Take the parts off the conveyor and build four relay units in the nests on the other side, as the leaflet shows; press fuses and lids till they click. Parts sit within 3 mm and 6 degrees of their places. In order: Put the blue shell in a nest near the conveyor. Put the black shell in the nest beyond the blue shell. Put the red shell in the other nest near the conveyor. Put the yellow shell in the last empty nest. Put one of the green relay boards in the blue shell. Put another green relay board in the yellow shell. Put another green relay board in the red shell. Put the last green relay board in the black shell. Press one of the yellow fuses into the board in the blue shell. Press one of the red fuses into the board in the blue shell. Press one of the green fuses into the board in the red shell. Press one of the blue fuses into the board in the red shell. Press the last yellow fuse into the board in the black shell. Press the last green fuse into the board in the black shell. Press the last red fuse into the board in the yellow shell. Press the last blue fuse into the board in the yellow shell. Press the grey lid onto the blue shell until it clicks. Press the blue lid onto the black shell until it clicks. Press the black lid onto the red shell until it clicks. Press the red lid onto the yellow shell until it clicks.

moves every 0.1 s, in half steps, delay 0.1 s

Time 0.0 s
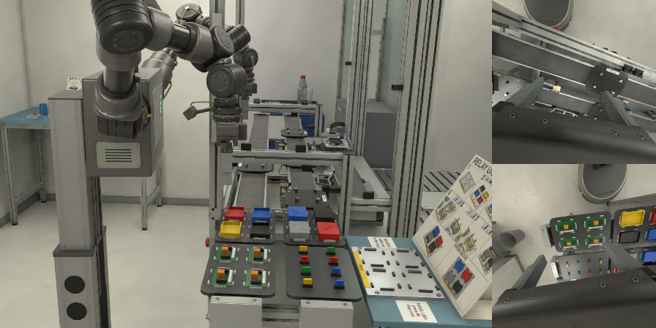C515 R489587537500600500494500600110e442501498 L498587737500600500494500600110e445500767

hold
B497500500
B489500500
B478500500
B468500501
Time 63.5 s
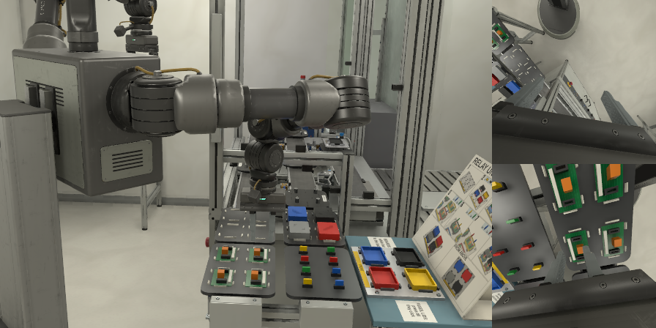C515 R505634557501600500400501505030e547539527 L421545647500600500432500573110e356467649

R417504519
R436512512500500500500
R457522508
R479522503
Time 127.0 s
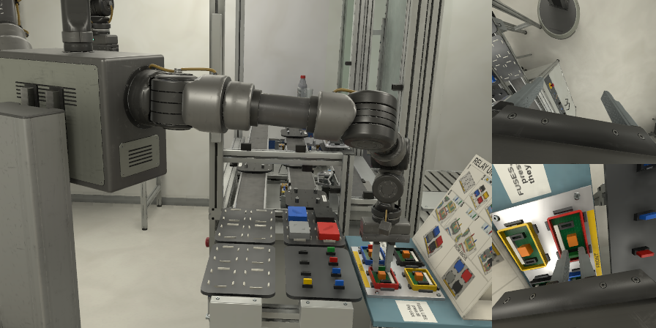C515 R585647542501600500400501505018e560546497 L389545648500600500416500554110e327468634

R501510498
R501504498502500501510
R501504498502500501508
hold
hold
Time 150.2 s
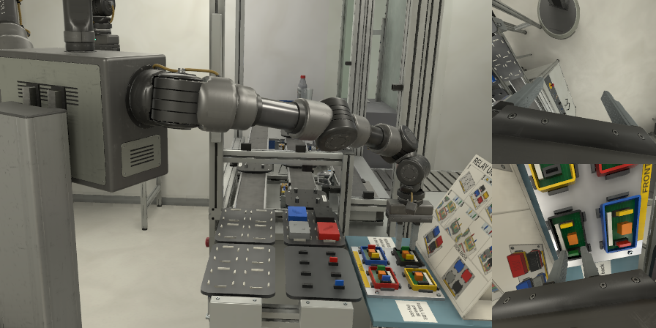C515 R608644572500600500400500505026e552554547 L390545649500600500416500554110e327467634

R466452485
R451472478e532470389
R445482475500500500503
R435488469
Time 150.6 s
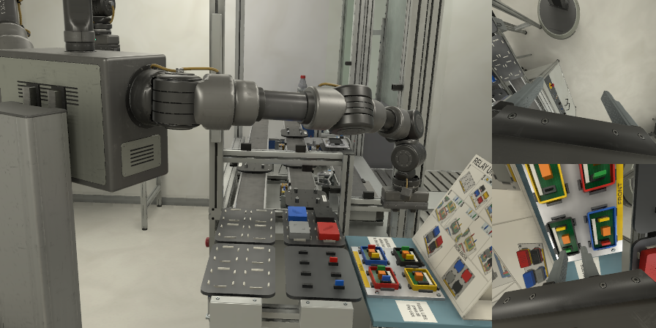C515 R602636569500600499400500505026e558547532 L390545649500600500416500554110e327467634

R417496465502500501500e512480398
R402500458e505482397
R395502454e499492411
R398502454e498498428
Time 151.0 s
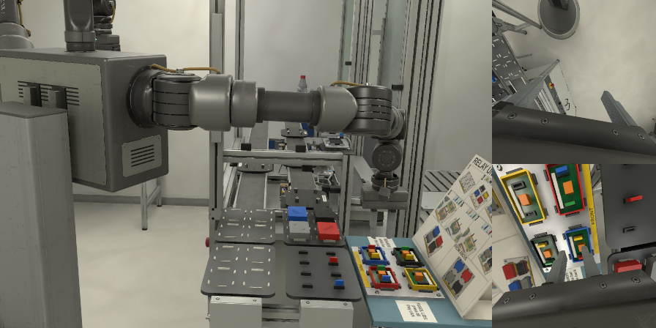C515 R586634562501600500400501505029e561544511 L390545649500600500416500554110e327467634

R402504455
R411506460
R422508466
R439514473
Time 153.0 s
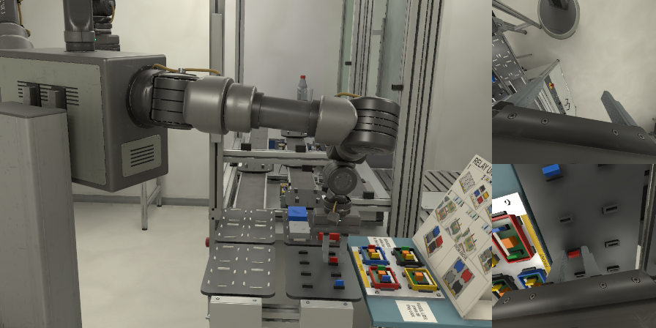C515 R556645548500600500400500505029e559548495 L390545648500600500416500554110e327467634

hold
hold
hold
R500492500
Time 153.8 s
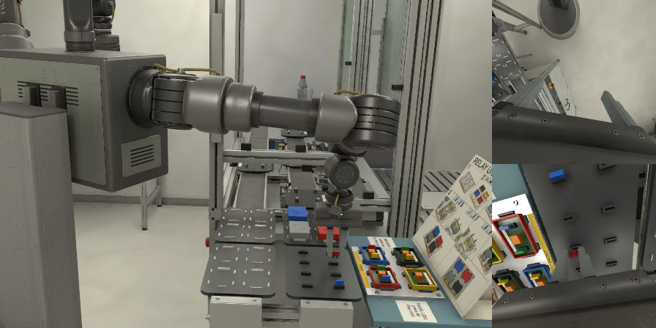C515 R558639548500600500400500505018e559547493 L390545649500600500416500554110e327467634

R590476486e499484494
R606496484e502490507
R616500485e503494518
R615500484
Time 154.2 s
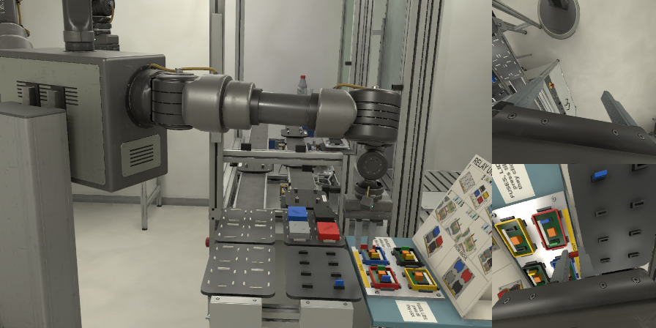C515 R577634545499600500400499505018e559543492 L390545648500600500416500554110e327467634

R609500484
R601504485
R588510488
R567522491
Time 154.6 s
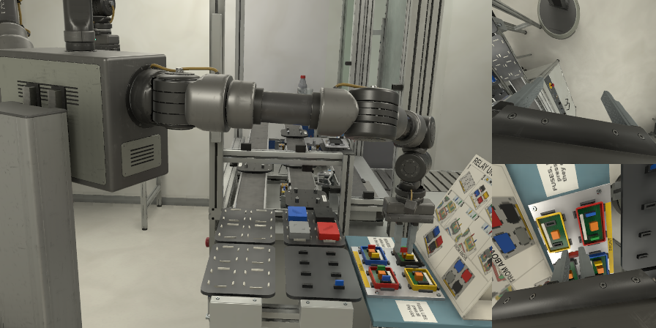C515 R599635542499600500400499505018e560544500 L390545648500600500416500554110e327467634

R538534495
R518536497
R506528499
R500516500
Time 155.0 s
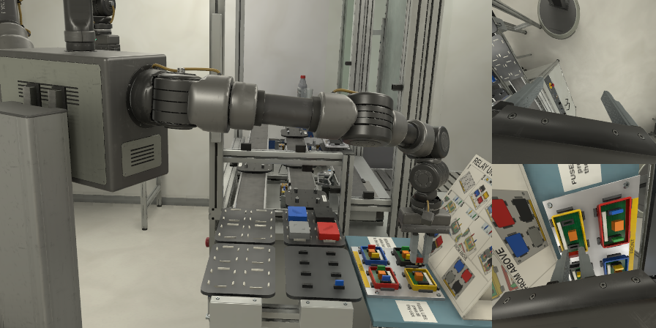C515 R607641541499600500400500505018e560548509 L390545649500600500416500554110e327467634

hold
hold
hold
R500506500
R500512500
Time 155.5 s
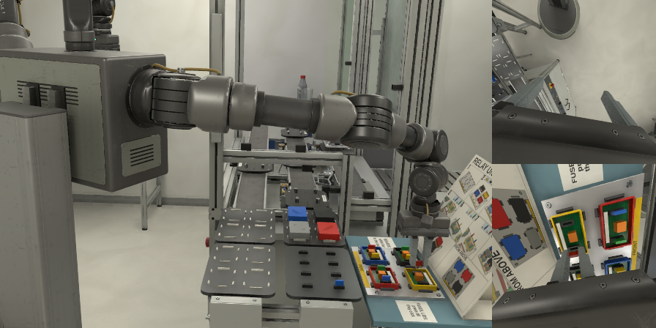C515 R607642541500600500400500505018e560549510 L390545648500600500416500554110e327467634

R500514500
R498514499
R498514499
R498516499
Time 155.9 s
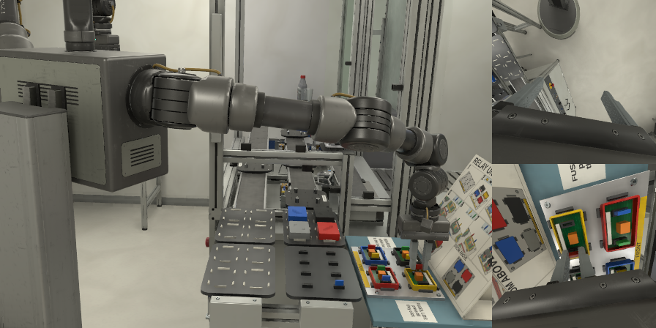C515 R607645541500600500400500505018e560550511 L390545648500600500416500554110e327467634

R501520498
R503526500500500500500
hold
hold
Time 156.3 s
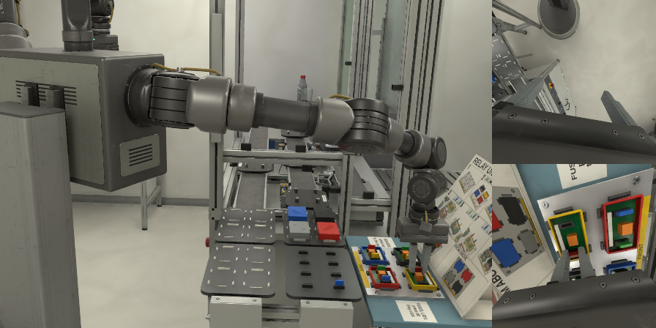C515 R607647541500600500400500505018e560552512 L389545648500600500416500554110e327467634

hold
R501510498
R500504497499500502510
R500502497499500502508
R501502498500500500500
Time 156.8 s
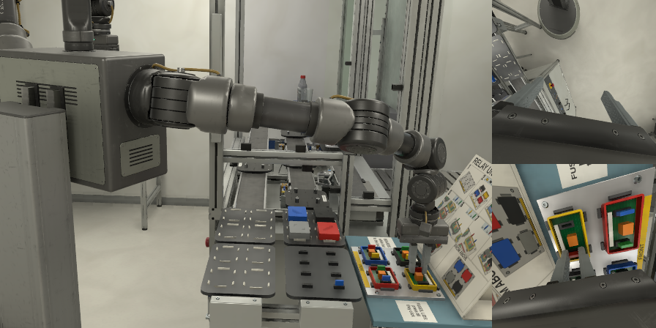C515 R607647541500600500400500505020e560552511 L390545648500600500416500554110e327467634

hold
R498500499
R497488500
R498474499
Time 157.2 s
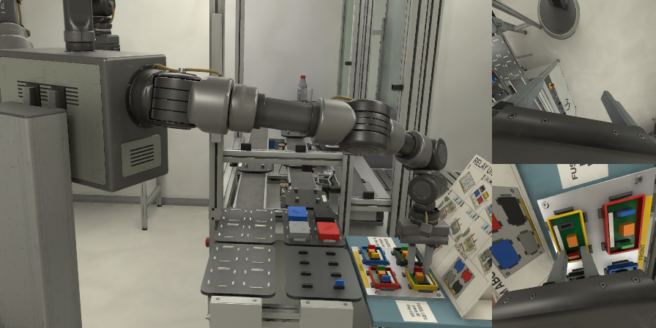C515 R607647541500600500400500505026e560552511 L390545648500600500416500554110e327467634

R494452498
R484438492
R453446479e499460426
R422468466500500500503
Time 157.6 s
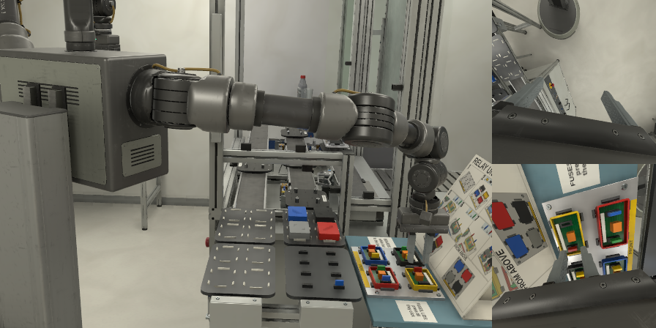C515 R605638540500600500400500505026e560547505 L390545649500600500416500554110e327467634

R404488459
R400498458
R398502457
R400502458
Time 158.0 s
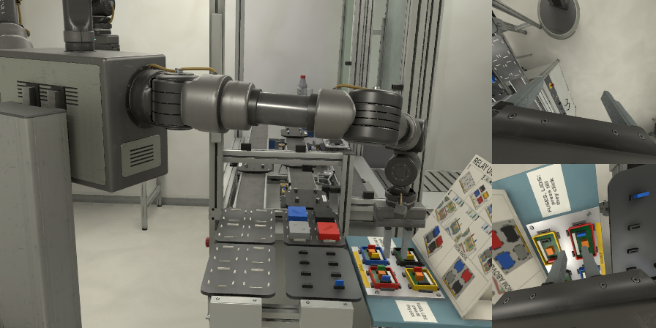C515 R587634532501600500400501505029e557543484 L390545648500600500416500554110e327467634

R403500461
R405500461
R416504464
R429508470
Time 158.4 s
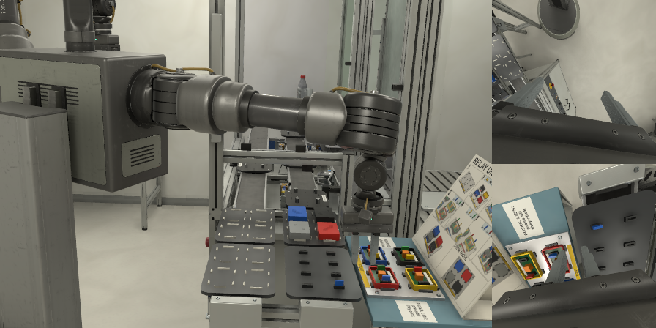C515 R566634524501600500400501505029e552542469 L390545649500600500416500554110e327467634

R450516479
R469524487
R487524494
R496518499
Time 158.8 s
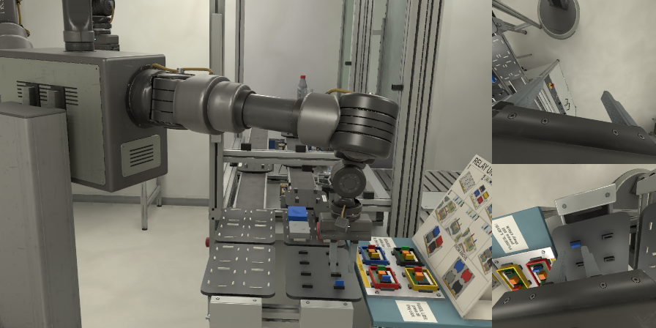C515 R555637519501600500400501505029e549543464 L390545648500600500416500554110e327467634

R500510500
hold
hold
hold
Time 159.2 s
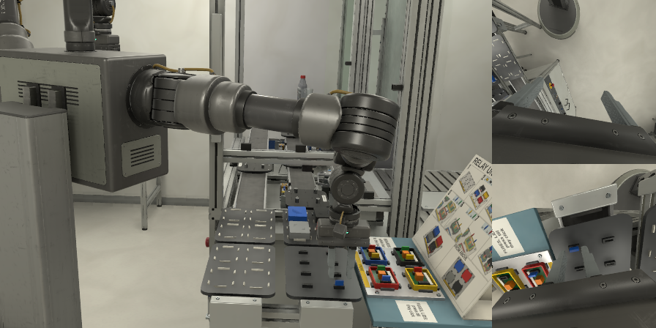C515 R555640518500600500400500505029e549543465 L390545648500600500416500554110e327467634

R500508500
R500518500
R500524500
R500522500
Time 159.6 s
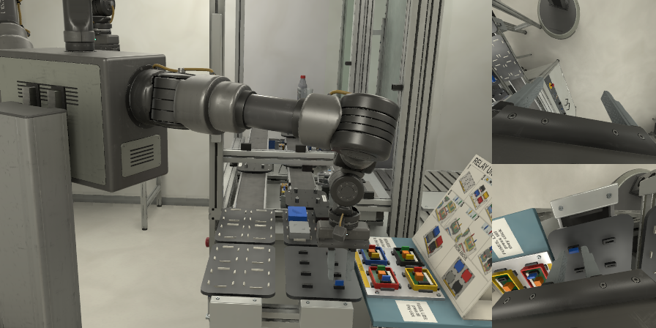C515 R554642518500600500400500505029e550544466 L390545648500600500416500554110e327467634

R498514499
hold
hold
R500498500500498500471
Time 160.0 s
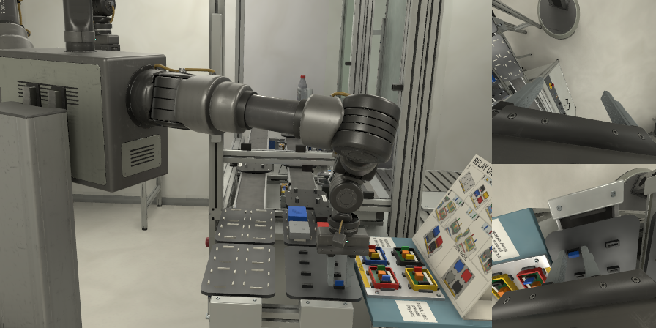C515 R554645518500600500400500505029e550544466 L390545648500600500416500554110e327467634

hold
R500500500500500500500
R500500500
R500498500
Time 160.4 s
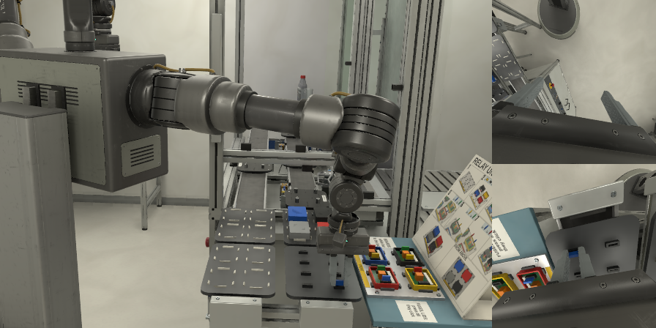C515 R554644518500600500400500504018e550544466 L390545648500600500416500554110e327467634

R500490500
R502478501
R510460503
R527448505
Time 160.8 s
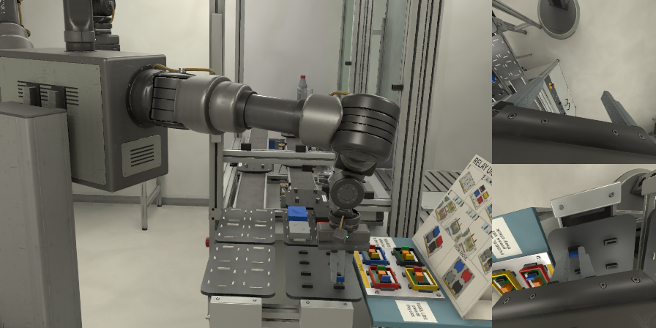C515 R555641519500600500400500504018e550543466 L390545648500600500416500554110e327467634

R556460510
R584482515
R598496519
R604500519
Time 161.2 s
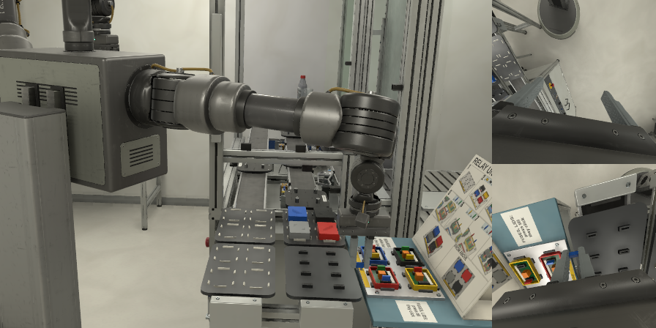C515 R568634521500600500400500505018e550542467 L390545648500600500416500554110e327467634

R604500519e525498557 Le500500500
R600500518
R597498518
R588502516
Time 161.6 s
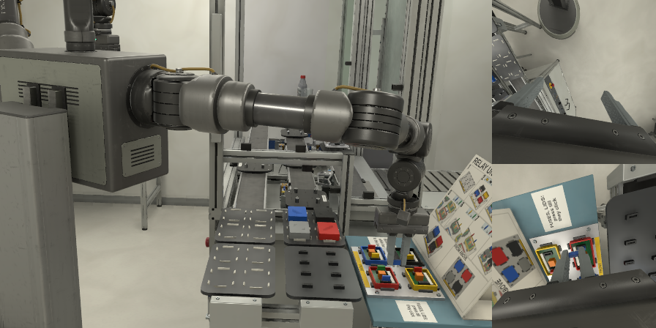C515 R590634525499600500400499505018e555542479 L390545648500600500416500554110e327467634

R577510514
R561522511
R539532506
R517536501
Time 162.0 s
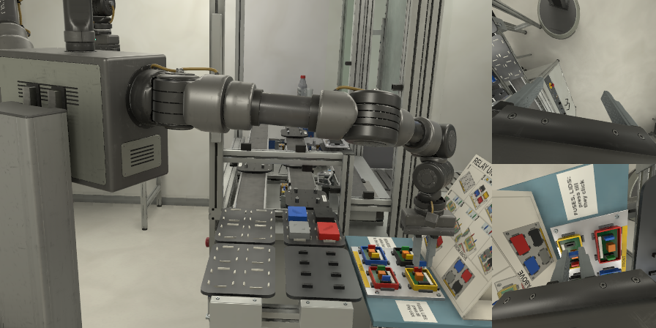C515 R605637528500600500400500505018e559544494 L390545649500600500416500554110e327467634

R506528499
R501516498
hold
R498502499
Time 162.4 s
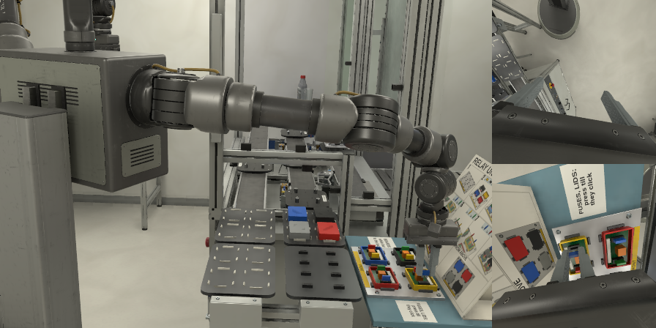C515 R606642528500600500400500505018e560547498 L390545648500600500416500554110e327467634

hold
hold
R500506500
R500512500
R500514500
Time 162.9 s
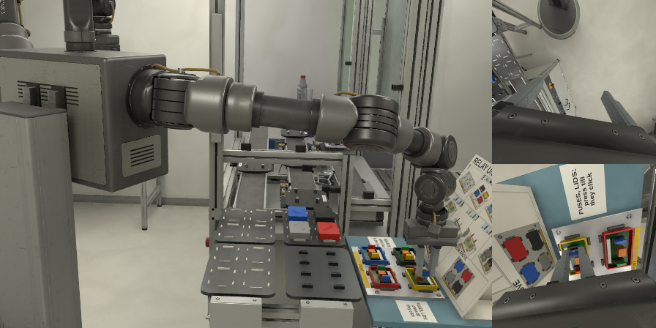C515 R606643528500600500400500505018e560548498 L390545648500600500416500554110e327467634

R500514500
R500514500
R498516499
R501522498
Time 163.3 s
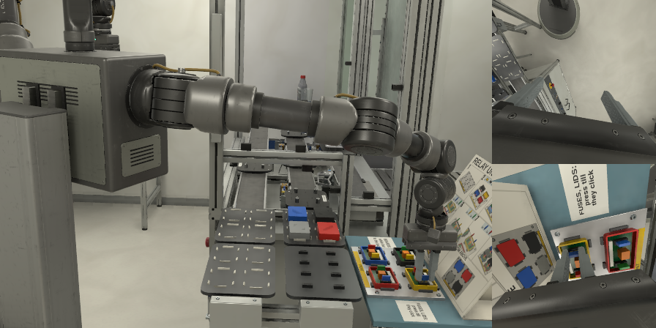C515 R606645528500600500400500505018e560549499 L390545648500600500416500554110e327467634

R503526500
R504524498
hold
hold
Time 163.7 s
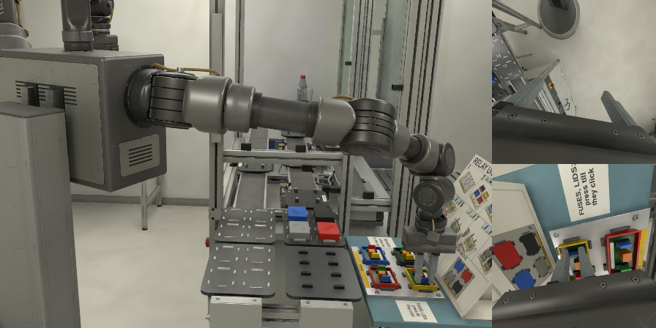C515 R606647528501600500400501505018e560550500 L389545648500600500416500554110e327467634

hold
R501510498
R501504498499500502510
R501504498499500502508
hold
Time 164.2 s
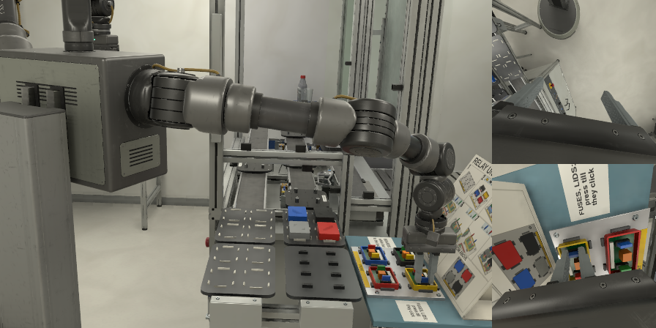C515 R606647528500600500400500504018e560550499 L390545648500600500416500554110e327467634

hold
R500498500
R500486500
R497472500
